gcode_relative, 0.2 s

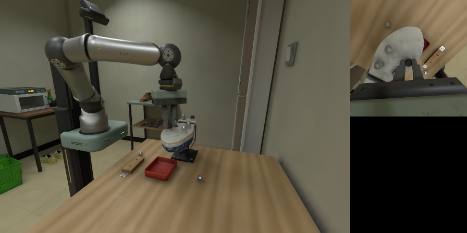R 564 -193 184, 0 0 -100, -77 -64 0, 16. Base. Camera 742 -694 348, -29 92 -25, 95 30 1

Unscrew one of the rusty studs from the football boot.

G91 G1 X-0.1 Y-0.4 Z0.5 A0.0 B0.0 C-0.7 S0.0
